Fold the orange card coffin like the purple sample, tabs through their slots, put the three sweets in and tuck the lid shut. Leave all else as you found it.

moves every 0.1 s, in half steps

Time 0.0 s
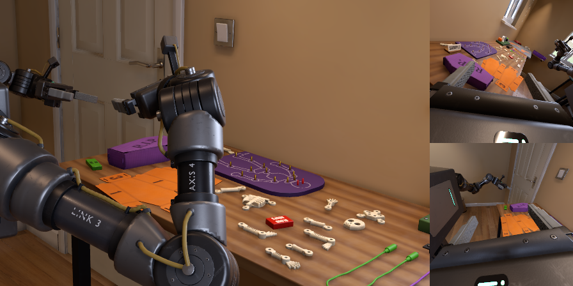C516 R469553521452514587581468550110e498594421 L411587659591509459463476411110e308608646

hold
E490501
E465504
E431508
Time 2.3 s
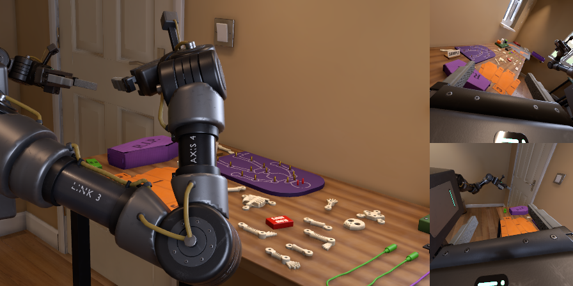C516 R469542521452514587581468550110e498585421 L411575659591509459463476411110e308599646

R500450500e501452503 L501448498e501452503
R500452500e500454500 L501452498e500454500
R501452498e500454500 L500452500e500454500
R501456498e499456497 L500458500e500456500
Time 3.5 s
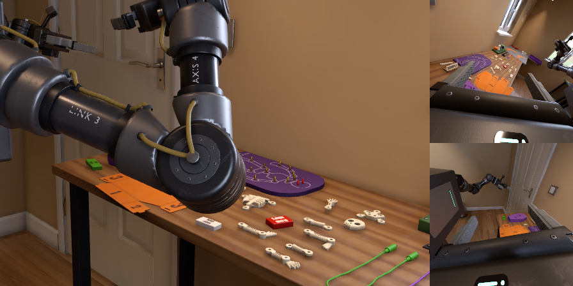C516 R469516521452514587581468550110e499558421 L411549659591509459463476411110e308573647

R498456499e500456500 L498456499e500456500
R500458500e498458499 L498456499e500456500
R500456500e500456500 L500456500e500456500
R500454500e500456500 L500456500e500456500
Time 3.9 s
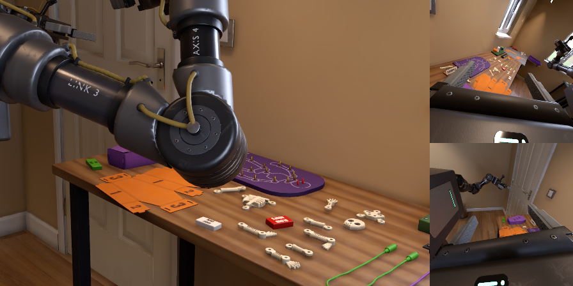C516 R469507521452514587581468550110e499549421 L411540659591509459463476411110e308564647

R500456500e500456500 L500458500e500456500
R500464500e497462497 L500462500e499458497
R500474500e496470494 L501472498e499466496
R501484498 L501484498e499480497
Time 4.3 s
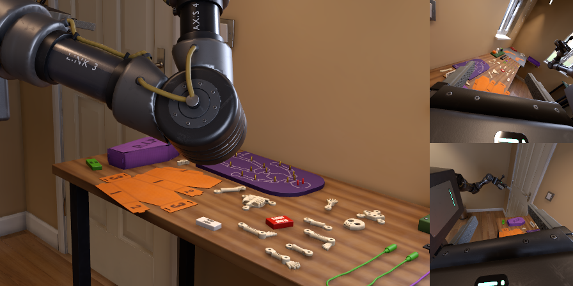C516 R469500521452514587581468550110e498542421 L411533659591509459463476411110e308556646

R501494498
hold
hold
hold
hold
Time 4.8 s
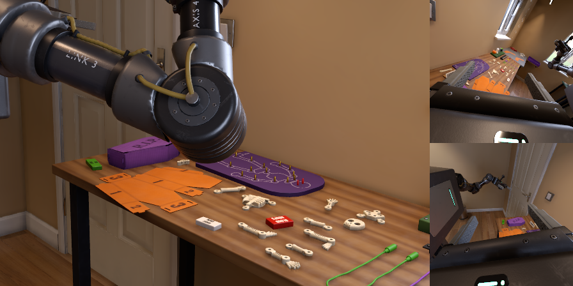C516 R469500521452514587581468550110e498541421 L411533659591509459463476411110e308555646

R497546522491500497492 L510532476508508507485
R494596544480502496500 L521568454517514512500
R491628560472502495500 L528592442524520516500
R493626559472502495500 L527590444523520518500
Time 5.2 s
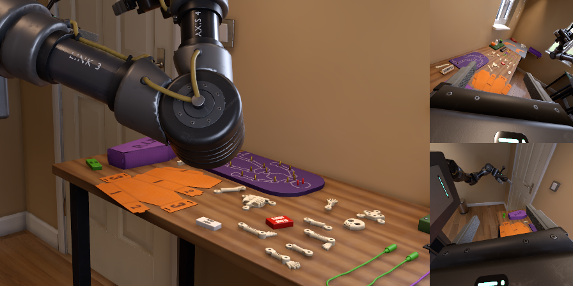C516 R468515528453524585580472552102e499544425 L415544652587519454457481412096e308554647

R492624556473502493500 L526588441523520518500
R492626554473502493500 L525588439523520518500
R492624554473502493500 L524588441524520516500e528490518
R492624554473502493500e506520557 L525586443523518518500e539500517
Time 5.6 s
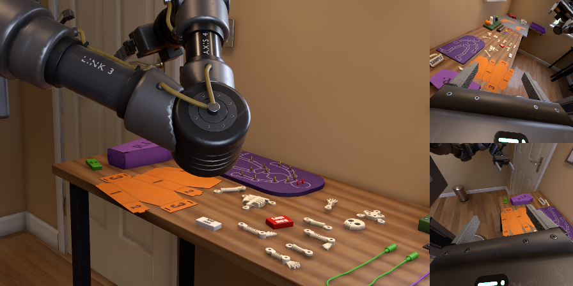C516 R466540539455541579580478556102e500550436 L420562640576537447447490416095e311550650

R492624556473502493500e505518554 L527588446522518518500
R492624556473502493500e507506555 L525588445523520518500
R492622554473502493500e504512563 L525586445524520516500
R495622553473504493500e500516570 L525586443524520516500
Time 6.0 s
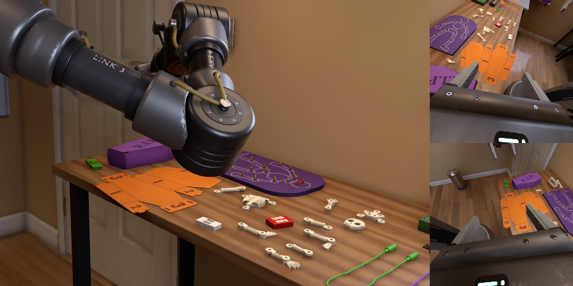C516 R464565550458557571579486559102e501553448 L425579629564554445437496423095e322553653

R494624555473504493500e499514571 L525588443523520518500e569524508
R494624555473502493500e496514577 L525588445523520518500e570510511
R495622553473502493500 L524586447523518518500e571508509
R492622554473504493500 L525586445522518516500e576510506
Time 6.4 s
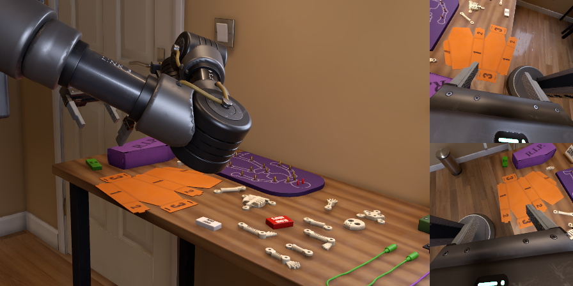C516 R463589561461571559580494560102e500557463 L430597618549569447427499432095e336557654

R492620554473504493500 L525586445522520516500e581508504
R494612551475502494500 L521582450522518516500e583512498
R498574533485502495500 L513552466515512511500e559514494
R499530515 L504520487
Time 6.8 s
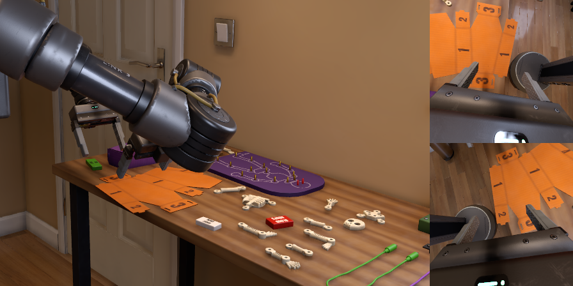C516 R462611570464581547580500560102e495562478 L434612609536580452420500441095e351559654

hold
hold
L498500499
R502500501
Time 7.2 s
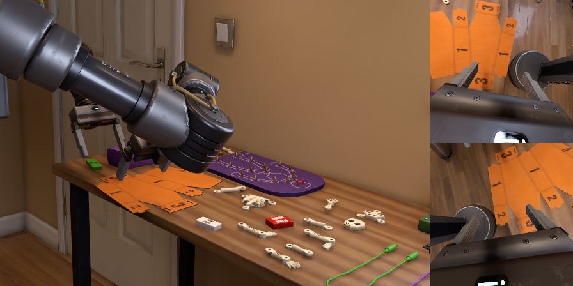C516 R462611570465581548580500559102e495562478 L434612608535581453420500441095e351560654

hold
R502500501 L500500500
L500500500
hold
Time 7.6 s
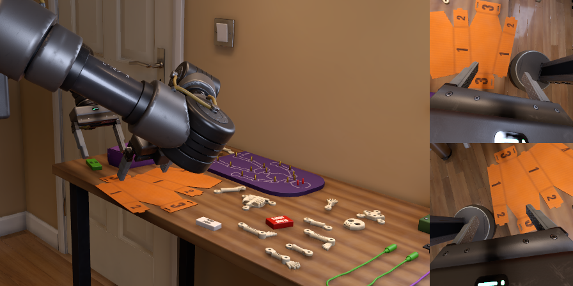C516 R462611571465581548581500559102e495562478 L434612609535581453420500441095e351560654

hold
B504500505
B517500517
B532501533
